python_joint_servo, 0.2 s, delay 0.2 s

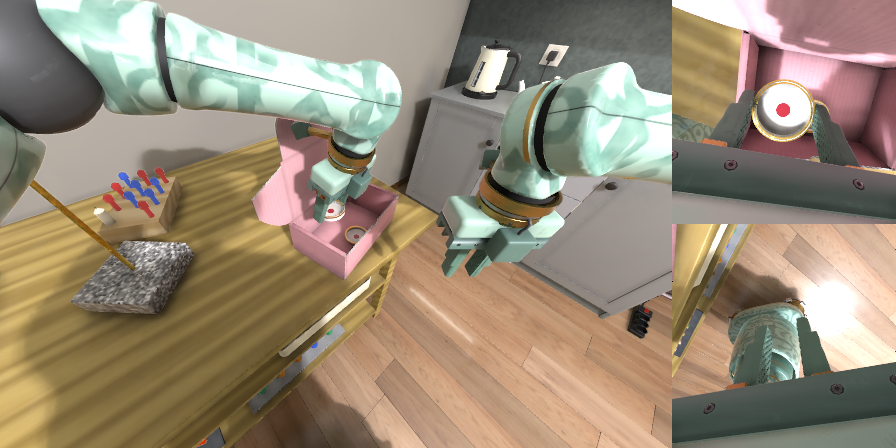R joints 119 51 -87 131 142 -115 118, 411 -189 140, 0 1 -100, 1 -100 -1, 26. L joints 132 2 -111 83 136 -102 158, 554 10 133, 18 23 -96, 77 -64 -1, 57. Torso joints 176. Base. Head 0 46. Camera 224 0 428, 69 0 -72, 0 -100 0
right.servo_j([2.073, 0.898, -1.517, 2.287, 2.482, -2.013, 2.065])
right.gripper.move(0.026)
left.servo_j([2.298, 0.034, -1.936, 1.457, 2.380, -1.786, 2.753])
left.gripper.move(0.057)
torso.move(0.176)
base.move(0.000, 0.000, 0.000)
head.move(0.000, 0.803)

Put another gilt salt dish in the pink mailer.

right.servo_j([2.074, 0.898, -1.517, 2.289, 2.483, -2.012, 2.066])
left.servo_j([2.180, -0.143, -1.967, 1.079, 2.342, -1.824, 2.649])
left.gripper.move(0.052)
head.move(-0.002, 0.804)
